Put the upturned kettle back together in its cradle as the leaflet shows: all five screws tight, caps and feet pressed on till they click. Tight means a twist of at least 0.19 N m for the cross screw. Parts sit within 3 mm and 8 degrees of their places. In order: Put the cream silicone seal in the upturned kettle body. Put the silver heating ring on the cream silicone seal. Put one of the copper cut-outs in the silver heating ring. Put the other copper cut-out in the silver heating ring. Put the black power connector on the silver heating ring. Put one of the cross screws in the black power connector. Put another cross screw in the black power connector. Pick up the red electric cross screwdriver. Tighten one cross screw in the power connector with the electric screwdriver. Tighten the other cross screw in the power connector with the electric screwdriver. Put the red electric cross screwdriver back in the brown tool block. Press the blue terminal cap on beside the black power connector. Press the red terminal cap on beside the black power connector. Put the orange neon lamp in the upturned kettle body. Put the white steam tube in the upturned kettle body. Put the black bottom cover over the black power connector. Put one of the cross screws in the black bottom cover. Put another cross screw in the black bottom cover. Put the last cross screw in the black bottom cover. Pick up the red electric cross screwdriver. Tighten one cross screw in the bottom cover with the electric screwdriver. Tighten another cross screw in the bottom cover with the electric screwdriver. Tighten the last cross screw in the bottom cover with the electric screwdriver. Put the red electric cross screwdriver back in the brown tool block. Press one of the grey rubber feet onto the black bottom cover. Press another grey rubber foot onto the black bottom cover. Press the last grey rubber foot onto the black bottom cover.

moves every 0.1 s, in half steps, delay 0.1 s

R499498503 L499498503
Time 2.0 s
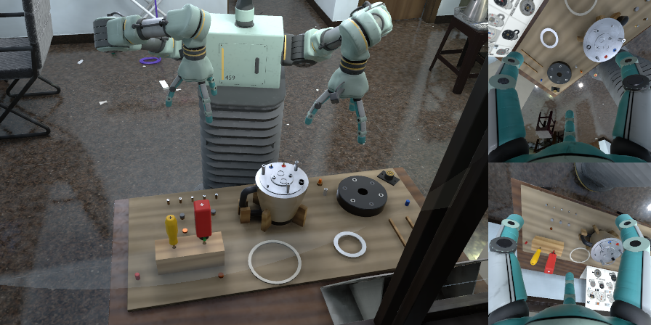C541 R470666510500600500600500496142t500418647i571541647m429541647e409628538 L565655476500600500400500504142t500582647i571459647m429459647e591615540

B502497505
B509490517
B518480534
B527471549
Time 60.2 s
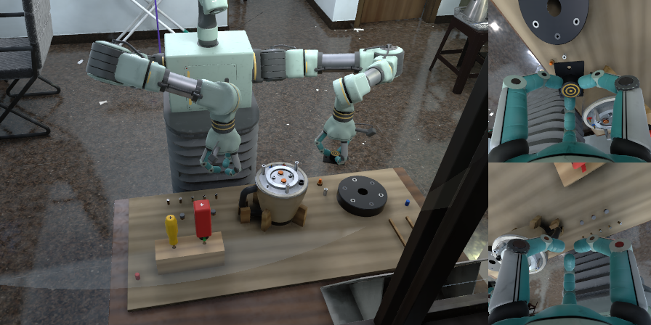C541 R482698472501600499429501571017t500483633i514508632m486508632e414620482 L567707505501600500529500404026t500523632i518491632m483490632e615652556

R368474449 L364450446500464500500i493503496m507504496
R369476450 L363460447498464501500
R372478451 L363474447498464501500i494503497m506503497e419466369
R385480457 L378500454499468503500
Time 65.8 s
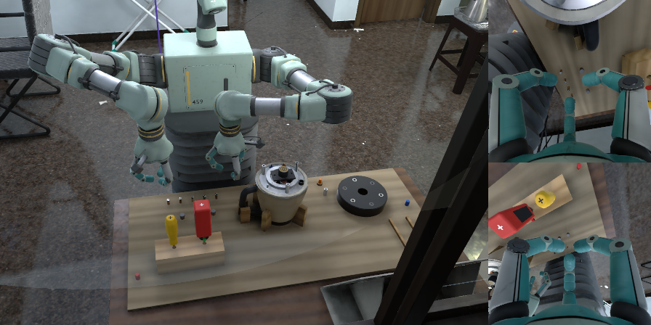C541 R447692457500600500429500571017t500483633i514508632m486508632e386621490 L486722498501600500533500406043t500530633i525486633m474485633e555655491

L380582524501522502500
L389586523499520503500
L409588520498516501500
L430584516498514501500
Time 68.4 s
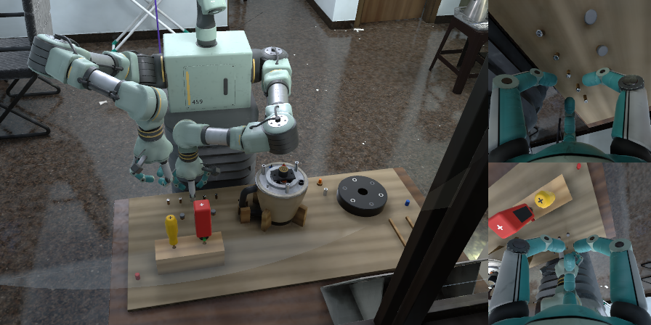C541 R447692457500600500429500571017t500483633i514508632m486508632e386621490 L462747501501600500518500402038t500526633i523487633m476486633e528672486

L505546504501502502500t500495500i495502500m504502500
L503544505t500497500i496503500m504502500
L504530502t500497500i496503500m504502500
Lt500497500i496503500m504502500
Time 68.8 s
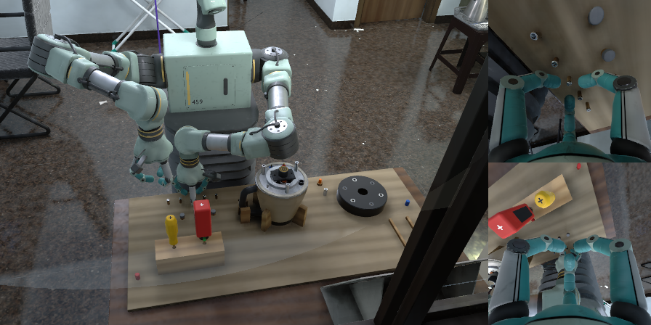C541 R447692457500600500429500571017t500483633i514508632m486508632e386621490 L463753502500600501517501402027t500522633i518490633m481489633e529677486

Lt500497500i495502500m504503500
Lt500497500i495502500m504503500
Lt500496500i495503500m504503500
Lt500496500i496503500m504502500
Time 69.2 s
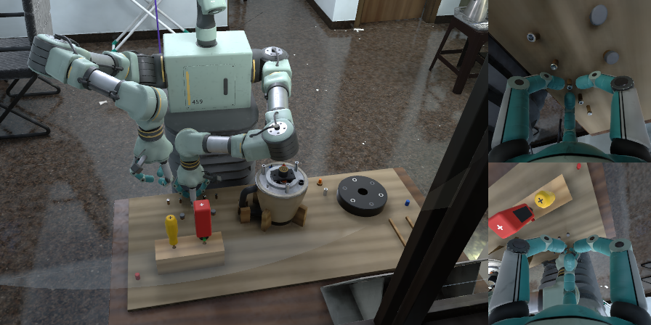C541 R447692457500600500429500571017t500483633i514508632m486508632e386621490 L463754502500600500517500402018t500518633i513492633m485491633e529678486

Lt500496500i496503500m505502500
Lt500495500i495503500m505502500
Lt500495500i495503500m504503500
Lt500495500i495503500m504503500
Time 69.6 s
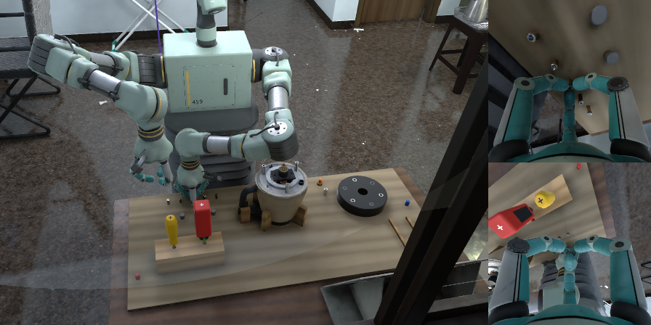C541 R447692457500600500429500571017t500483633i514508632m486508632e386621490 L463754502500600500517500402006t500512633i508495633m490494633e529678486

Lt500495500i499500500m500501500
Lt500499499i498501498m501501499
Lt500498498i495502496m504502497
Lt500498497i494504495m506503496
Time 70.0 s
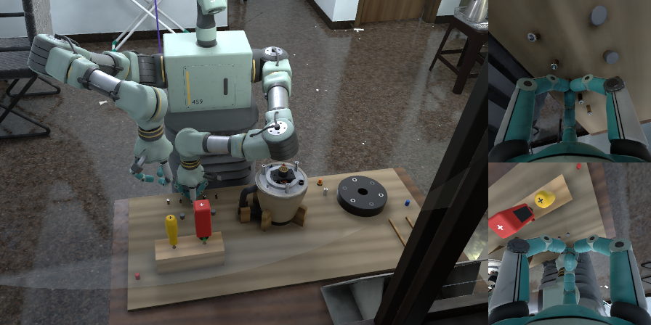C541 R447692457500600500429500571017t500483633i514508632m486508632e386621490 L463754502500600500517500402004t500510633i507496633m490494633e529678486

Li494503496
hold
Lm506503496
Lt500497498i493503495m507503495
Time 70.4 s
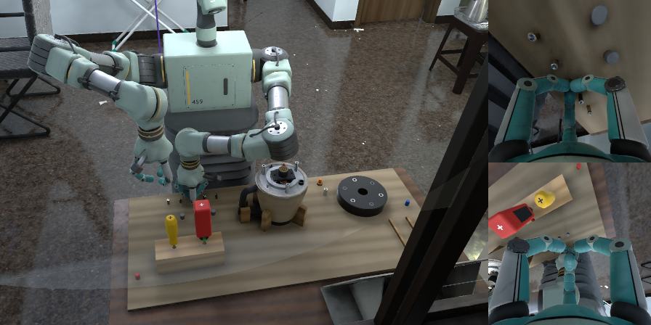C541 R447692457500600500429500571017t500483633i514508632m486508632e386621490 L463754502500600500517500402003t500510632i507496633m490495633e529678486

Lt500496498i492504495m508504495
Li491504494
Lm508504494
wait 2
L501482502
L501462502
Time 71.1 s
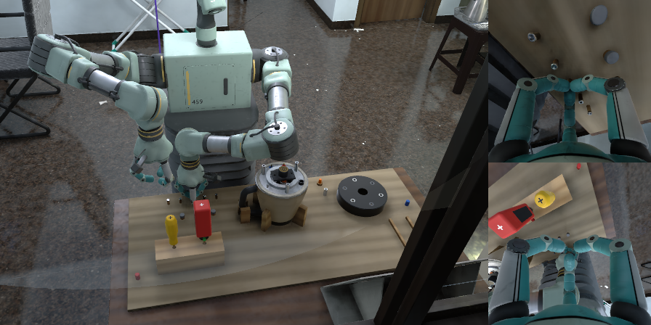C541 R447692457500600500429500571017t500483633i514508632m486508632e386621490 L463753502500600500517500402003t500510632i507496633m491495632e529678486

L501426502
L506396501
L525378498498504501500
L549372495498510501500
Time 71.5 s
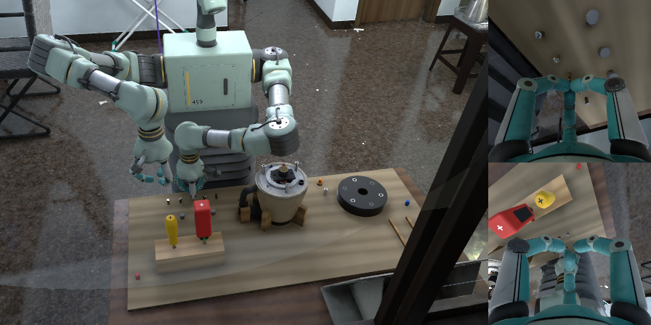C541 R447692457500600500429500571017t500483633i514508632m486508632e386621490 L463743502500600500517500402003t500510633i507496633m491495632e530668486

L579378490499514503500
L600388486499520503500
L616400486500522504500
L624410483500524504500
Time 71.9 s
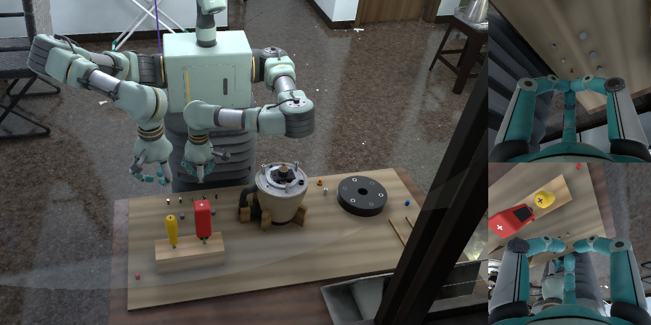C541 R447692457500600500429500571017t500483633i514508632m486508632e386621490 L477723500498600499508500400003t500510633i507496633m491495632e546655489

L629420483499524506500
L633426482498526504500
L637432482498526504500
L640438482498528504500
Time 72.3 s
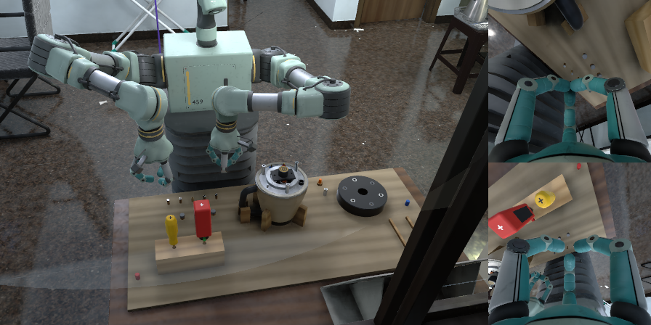C541 R447692457500600500429500571017t500483633i514508632m486508632e386621490 L494712497495600499497499400003t500510633i507496633m491495632e570646499

L644446480498528504500
L646452481498528504500
L646462481498528504500
L644474480498528504500
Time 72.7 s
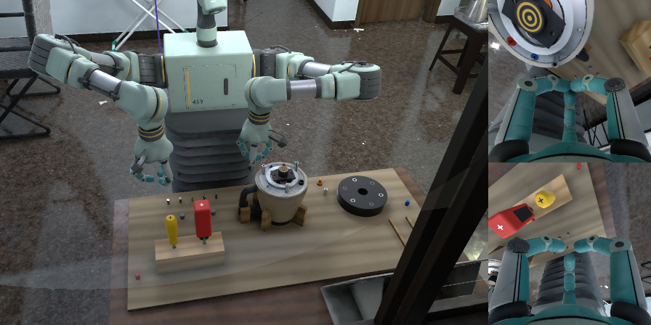C541 R448692457500600500429500571017t500483633i514508632m486508632e386621490 L517704494493600499482497402003t500510633i507496633m491495632e591643516

L629496483498526504500
L607516486498522504500
L575530491497516502500
L543534494
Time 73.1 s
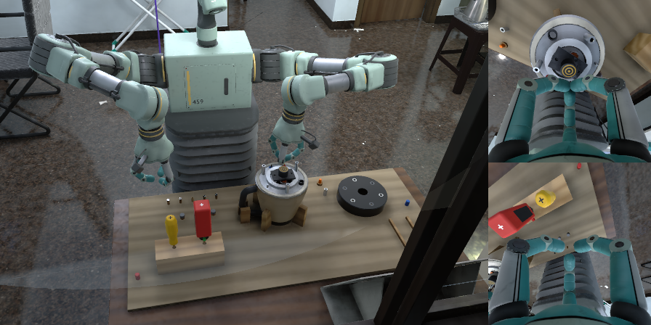C541 R448692457500600500429500571017t500483633i514508632m486508632e386621490 L536703492490599499469496405003t500510633i507496633m491495632e603647530

L519526497
hold
hold
hold
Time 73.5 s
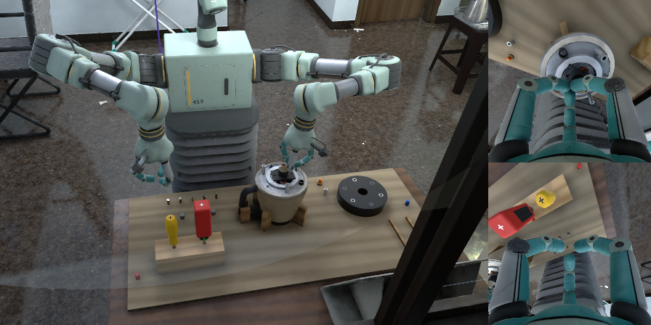C541 R448692457500600500429500571017t500483633i514508632m486508632e386621490 L540708491489599498466495406003t500510633i507496633m491495632e605649532

hold
hold
Lt500495497i491503494m508503495
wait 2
Lt500497498i493502496m506502497
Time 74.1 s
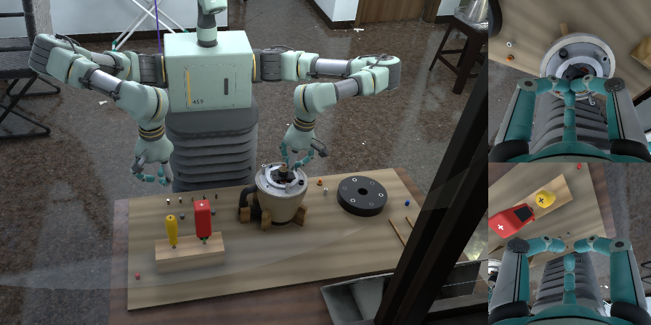C541 R448692457500600500429500571017t500483633i514508632m486508632e386621490 L540708491490599498466495406003t500510633i507496633m491495633e604649532

Li493502495
L497498502
L495498503m506502496
hold
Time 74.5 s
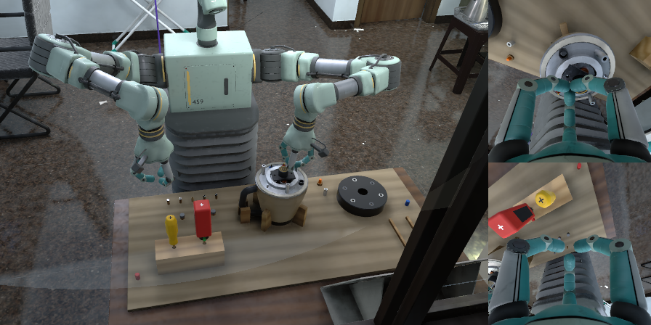C541 R448692457500600500429500571017t500483633i514508632m486508632e386621490 L540708491490599498466495406003t500510633i506496633m491495633e604649532

hold
hold
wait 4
L503504505
L506510506
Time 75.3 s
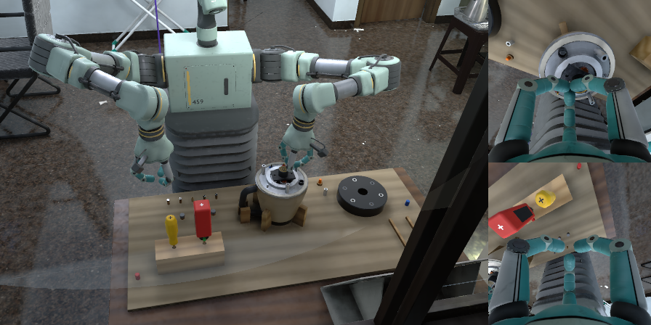C541 R448692457500600500429500571017t500483633i514508632m486508632e386621490 L540708491490599498466495406003t500510633i506496633m491495633e604649532

L509516506
L505518504
L502516503i494503496m507502496
L499514503
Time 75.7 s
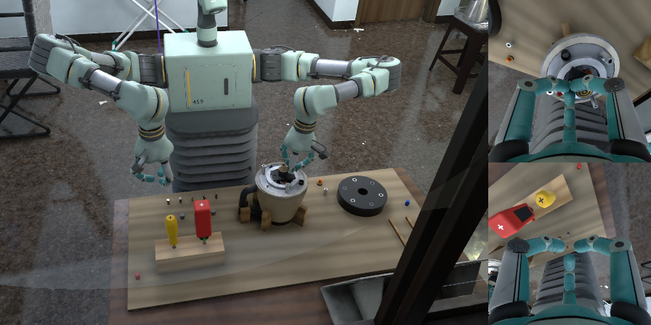C541 R448692457500600500429500571017t500483633i514508632m486508632e386621490 L541711492490599498466495406003t500510633i506496633m491495633e605651532

L499510503
L498506501
hold
L496500500
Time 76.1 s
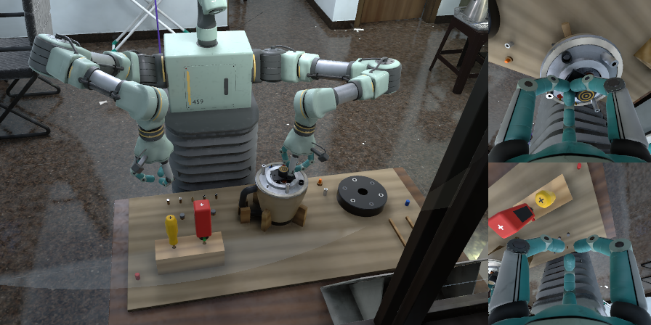C541 R448692457500600500429500571017t500483633i514508632m486508632e386621490 L541713492490599498466495406003t500510633i507496633m491494633e605652532

L496500500
hold
L498500501
L498502501t500496497i494504496m506504496
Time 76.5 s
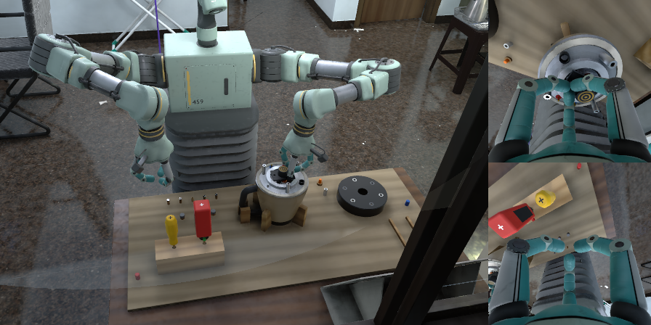C541 R448692457500600500429500571017t500483633i514508632m486508632e386621490 L541713491490599498466495406000t500509632i506496633m493495632e605652532

L497504502i495503497m503503498
L497504502t500497498i494503496m504503497
L497504502t500498499i495503497m503502498
Li494503496
Lt500497498m504503497
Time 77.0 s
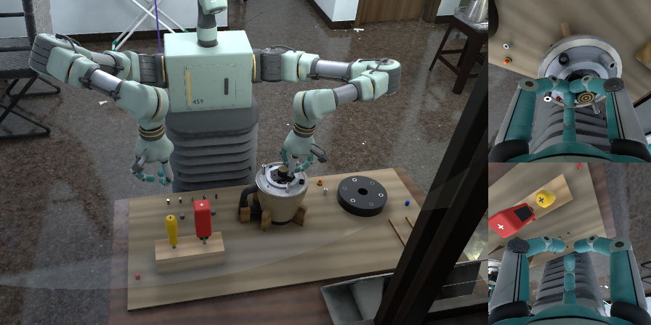C541 R448692457500600500429500571017t500483633i514508632m486508632e386621490 L541713491490599498467494406000t500508631i506497633m493496631e605652532

Li493504495m505503497
Lt500496498i492504494m506504496
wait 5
L497498502
L497492502
hold
hold
Li493504495m505503497
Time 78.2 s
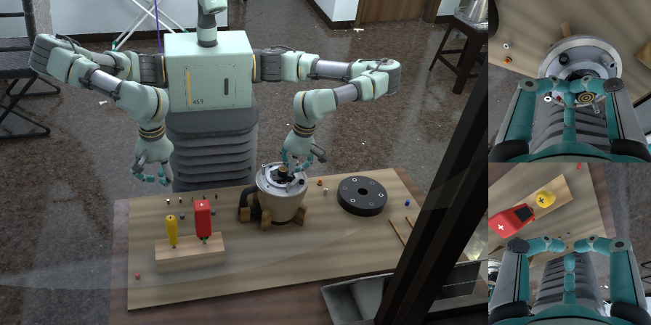C541 R448692457500600500429500571017t500483633i514508632m486508632e386621490 L541713491490599498466495406000t500508632i506497632m494496631e605652532

Li492504494m506503496
Li492504495
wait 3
Lt500499499i497502498m502501499
hold
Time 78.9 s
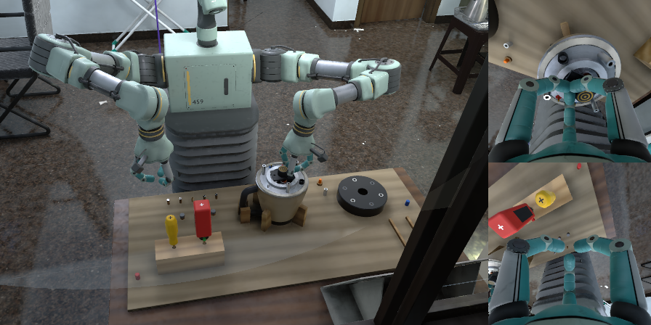C541 R448692457500600500429500571017t500483633i514508632m486508632e386621490 L541713491490599498466495406000t500509632i506497633m493496632e605652532

Lm501501499
Lt500499499
hold
Li497501498
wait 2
L499494503t500501500i500500499m499500500
L499488503t500505500i506497499m495497500
L499480503t500507501i509495500m493496501
L498474501m494496501
L498472501i504497501m497498501
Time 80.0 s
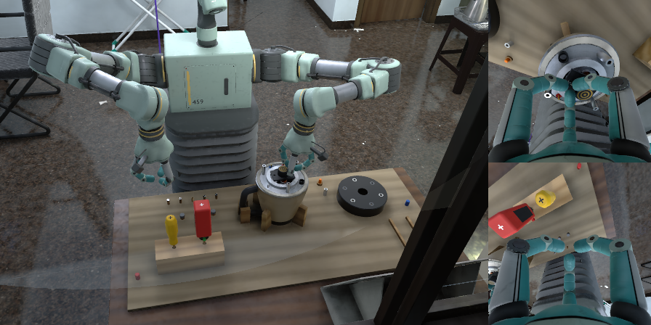C541 R448692457500600500429500571017t500483633i514508632m486508632e386621490 L541711491490599498466494406014t500516633i513493632m487493633e605651532

L497472502t500501500m499499500
L498478504
hold
hold
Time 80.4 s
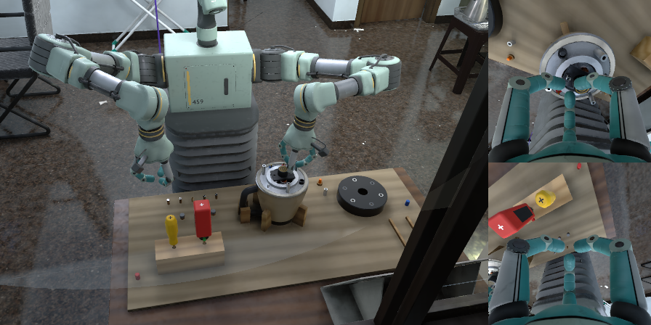C541 R448692457500600500429500571017t500483633i514508632m486508632e386621490 L540707492490599498466495406016t500516633i514492633m486492633e605649532

hold
hold
hold
L498498501
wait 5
R505512516t500492500i507505500m492505500 L507482503
R515528531 L521468503
R528554556500502500500 L550454504500500496500
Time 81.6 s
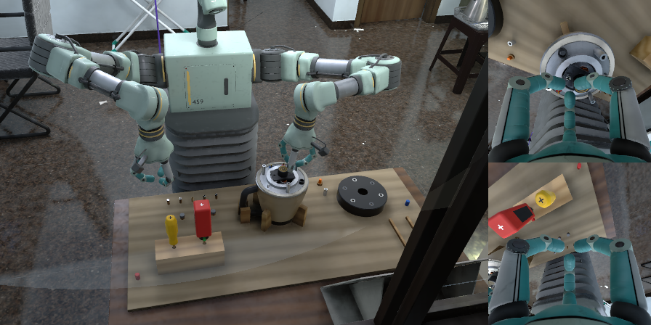C541 R448693457500600500429500571025t500479633i517510632m482510632e386621489 L541706492490599498466495406016t500516633i514492633m486492633e605648533

R540574574 L580450504501500494500
R547590589500504500500t500499500 L609452507502500492500
R551598596i501500500 L625454506502500492500
R551602600500504500500 L630458508501500490500
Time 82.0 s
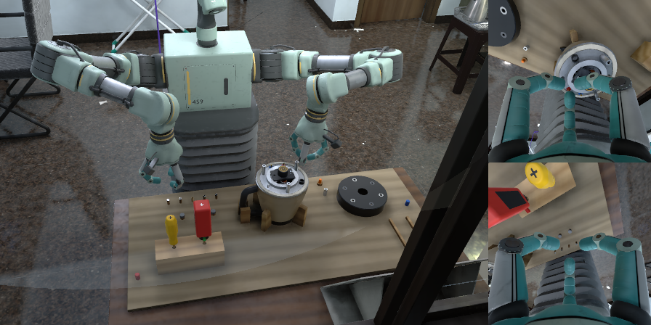C541 R454704468499600500430500572034t500475633i521513632m478513632e390626485 L553699492492600498466496406016t500516633i514492633m486492633e609646543

R553604602 L627462507502500489500
R551604600501504497500 L616466507502500489500
R551606600501504497500 L599472506
R550606598e595568452 L576478504500500493500
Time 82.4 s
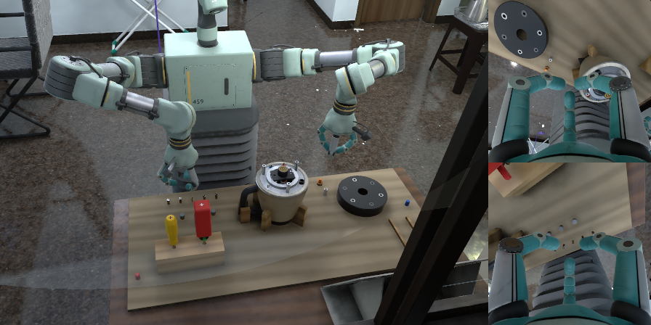C541 R463723485499600500432500573034t500475633i522512632m478513632e400634477 L575693493498600500466499406016t500516633i514492633m486492633e613646553

R548604595501504497500e602576455 L554484504
R545596585e600576463 L533490503
R537586574 L514492503501500497500
R527568554
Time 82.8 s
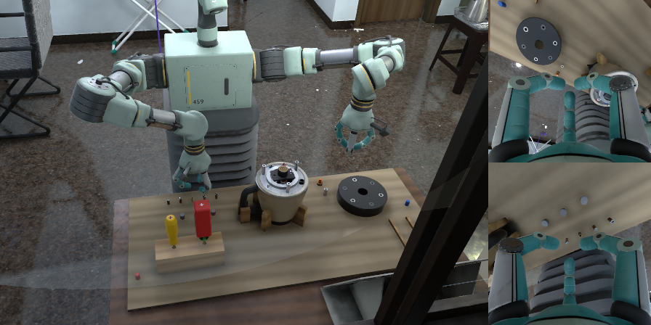C541 R470739499500600500433500574035t500475633i522512632m478513632e416645471 L582692494499600500466499406016t500516633i514492633m486492633e613646556

R516552537500502500500
R507530522
hold
hold
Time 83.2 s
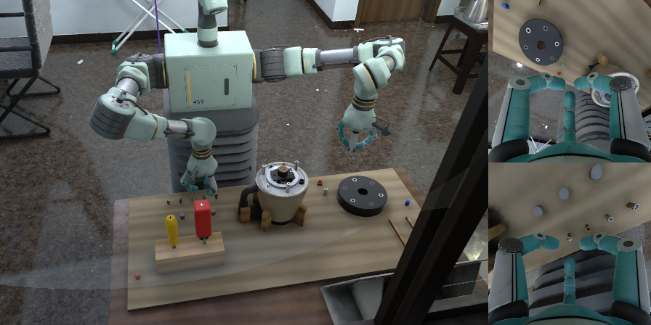C541 R472745503500600500433500575035t500475633i522512632m478513632e422652470 L583692494500600500466500406016t500516633i514492633m486492633e613646556

hold
hold
hold
R498498501
hold
hold
hold
hold
R497498502
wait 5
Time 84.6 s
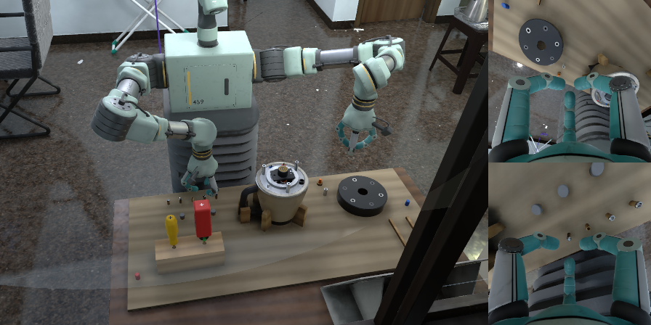C541 R472745504500600500433500575035t500475633i522512632m478513632e422652470 L582692494500600500466500406016t500516633i514492633m486492633e613646556

R498518501t500505500i496498500m504498500
R498536501
R497548502t500505500i496498500
R498546504t500503500i496498500m504498500
R499530503t500503500i496498500m504498500
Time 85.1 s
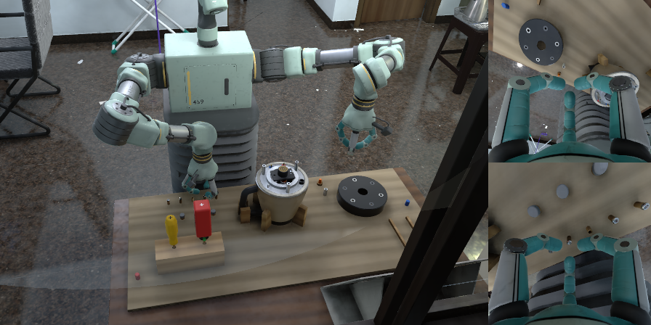C541 R472752504500600500433500575024t500480633i517510632m482510632e423657469 L583692494500600500466500406016t500516633i514492633m486492633e613646556

Rt500503500i496498500m504498500
Rt500504500i496498500m504498500
Rt500504500i496498500m504498500
R497498502t500504500i496497500m504497500
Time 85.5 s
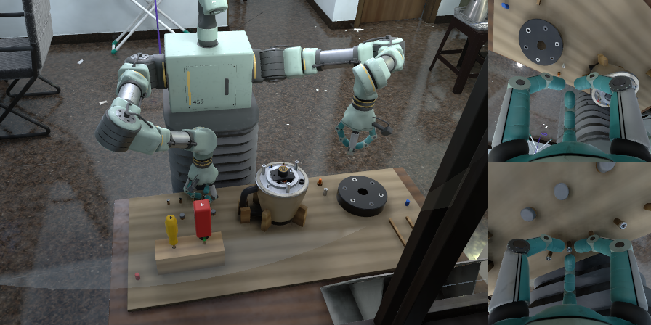C541 R472754504500600500434500575015t500484633i513508632m486508632e424659469 L582692494500600500466500406016t500516633i514492633m486492633e613646556

Rt500504500i496497500m504497500
Rt500504500i496497500m504497500
Rt500505500i496498500m504498500
R498498501t500505500i496498500m502499500
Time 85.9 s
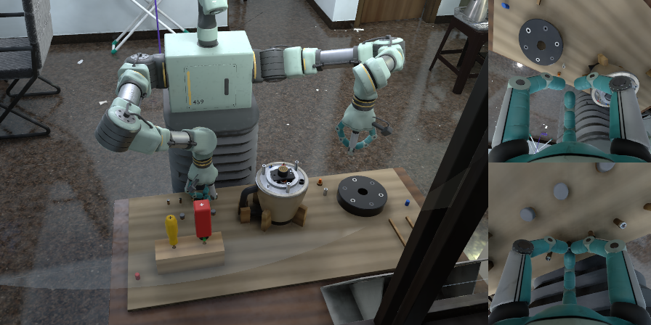C541 R472754504500600500433500575005t500489633i509505633m491505633e423659469 L582692494500600500466500406016t500516633i514492633m486492633e613646556

Rt500501498i498499498m502499498
Rt500502497i495497496m505497496
hold
Ri496498497
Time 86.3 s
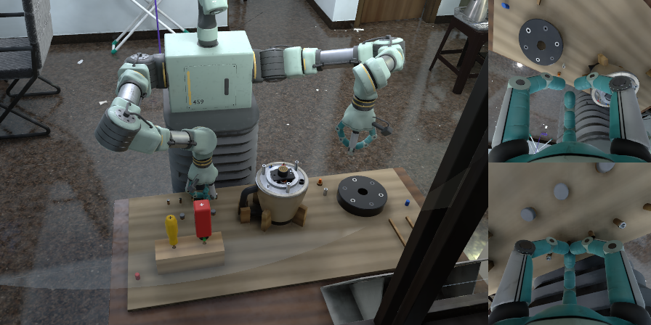C541 R472754504500600500433500575003t500490632i508504632m491505632e423659469 L582692494500600500466500406016t500516633i514492633m486492633e613646556

hold
R498498501
R498482501
R498462501
R501426502e489436509
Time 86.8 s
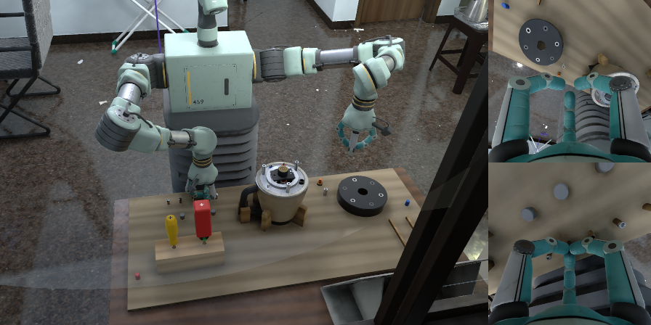C541 R472752504500600500433500575003t500490632i508504632m491505632e423658469 L583692494500600500466500406016t500516633i514492633m486492633e613646556

R506398498t500503498i495497496m505497496e484412515
R532382491501500497500e497404521
R561380485502500496500t500504497i493496495m507496495
R589386477501500494500
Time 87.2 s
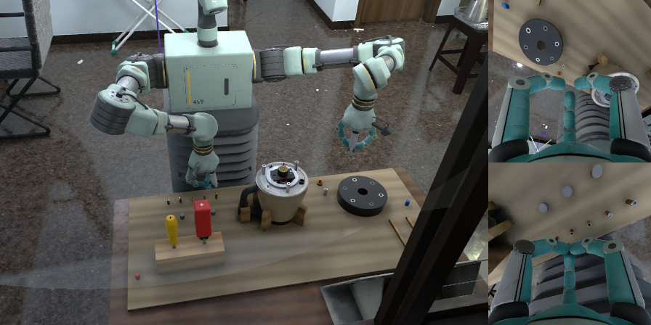C541 R476736502501600500434501575003t500490632i508504632m491505632e422644472 L582691494500600500466500406016t500516633i514492633m486492633e613645556

R603392473501500494500
R611398470501500494500t500504498i494497496m506497496
R613402469502500492500t500503499i496498497m505498497
R617406468
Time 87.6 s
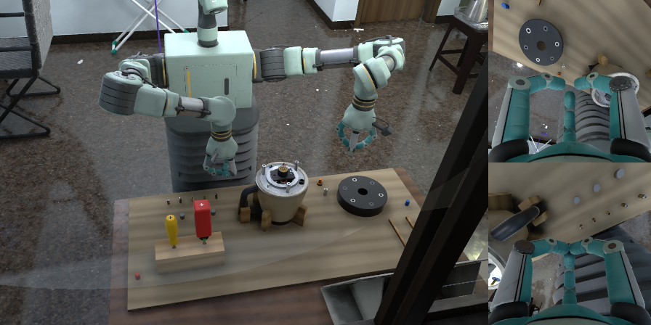C541 R493720498503600501434502575003t500490633i508504632m491505632e430635475 L583692494500600500466500406016t500516633i514492633m486492633e613645556

R619408467502500492500t500503498
R623416467502500492500
R625428466502500492500
R616454467500500493500
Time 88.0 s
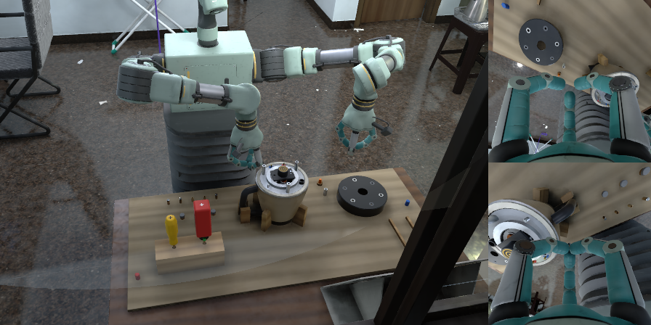C541 R512707493507600502434503575003t500490633i508504632m492505632e441630479 L582692494500600500466500406016t500516633i514492633m486492633e613645556

R601480472500500493500
R570508479i495497496m505497496
R540524489t500503497i494497495m506497496
R517522497i495497496m505497496
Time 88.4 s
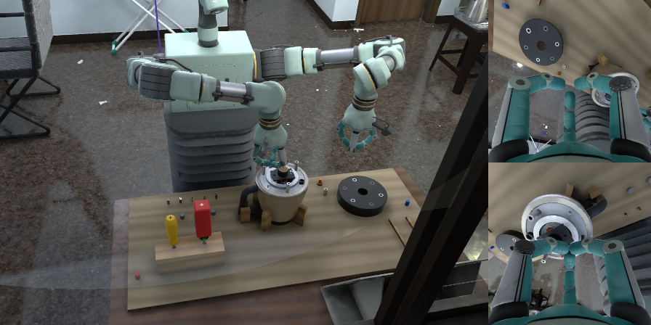C541 R526706489509600503434504575003t500490633i508504632m492505632e451633481 L583692494500600500466500406016t500516633i514492633m486492633e613645556

R504512500t500503498m505497497
Ri495498497
R499500503499500498500
hold
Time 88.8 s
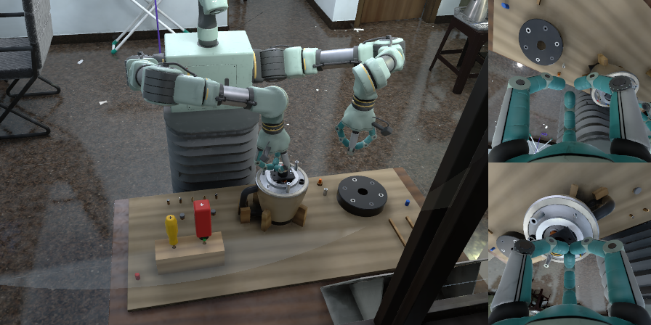C541 R527708489510599502434505575003t500490633i508504632m492505632e452634481 L582691494500600500466500406016t500516633i514492633m486492633e613645556

hold
R497498502
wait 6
R497502502
R497510502
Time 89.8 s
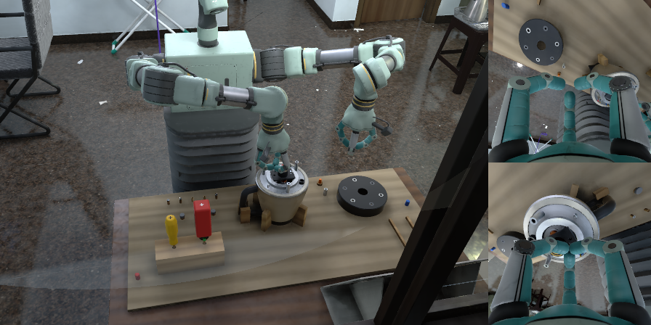C541 R527708489510599502434505575003t500490633i508504632m492505632e452634481 L583692494500600500466500406016t500516633i514492633m486492633e613645556

R495514503
R497516502
R497516502
R497516502
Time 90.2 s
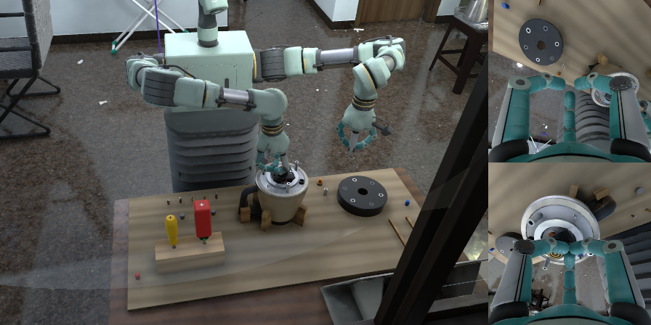C541 R527710489511599502434505575003t500490633i508504632m492505632e452636480 L583692494500600500466500406016t500516633i514492633m486492633e613645556

R497516502
R497516502
hold
hold
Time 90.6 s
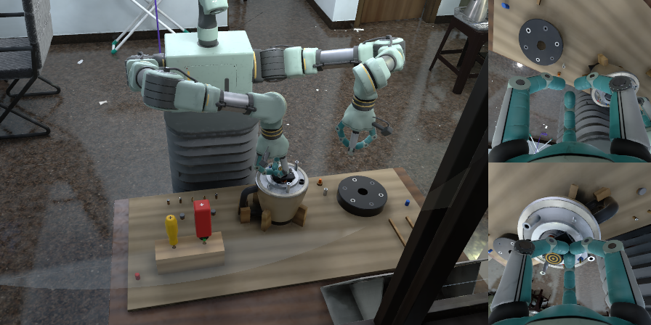C541 R527713489511599502434506575003t500490633i507504632m492504632e453637480 L583692494500600500466500406016t500516633i514492633m486492633e613645556

hold
Rt500504497i495497496m506497496
Lt500508506i507496506m493496506
Rm506497495 Lt500524514i525486515m476486515
Lt500549515i543475515m458475515
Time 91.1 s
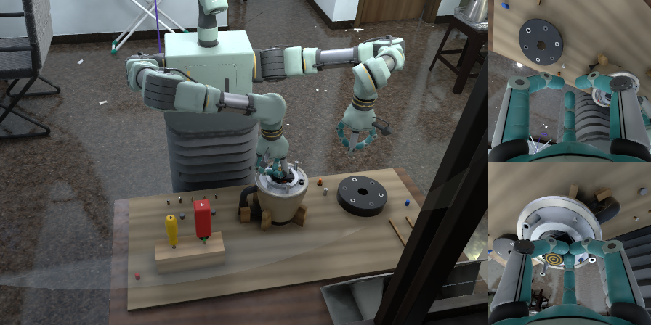C541 R527713489511599502434506575003t500490632i507504632m491504632e453637480 L583692494500600500466500406036t500526640i522487640m477487640e613645556

R497502502 Lt500552507i543475507m457475507
Lt500536500i534480499m466480499
Lt500519497
hold
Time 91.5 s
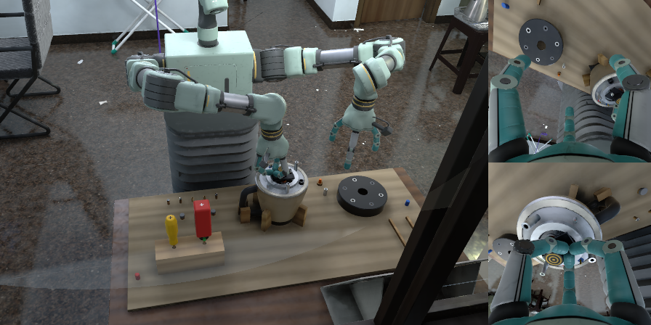C541 R527713489511599502434506575003t500489632i507504632m491504632e453637480 L582692494500600500466500406142t500578648i569460648m431460647e613645556

hold
hold
Ri496498498m505498497 Lt500495500i496502500m503502500
R497500502t500501499i499499499m502499499 Lt500487500i490506500m510506500
